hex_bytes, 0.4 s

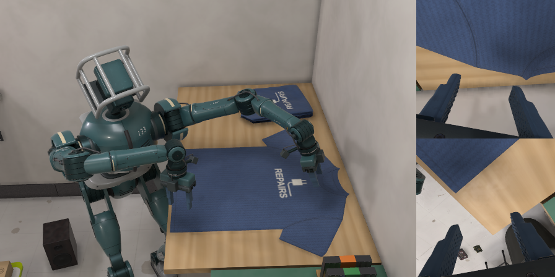R -133 1107 1118, 2 99 -14, 90 -8 -42, 61. L 354 1105 1229, 33 94 -9, 34 -3 94, 61. Base. Camera 2079, -2 60 80, 100 3 0

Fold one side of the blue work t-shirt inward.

9946CB96C881835B9572D79D8BB9EB7947936E0731800800800
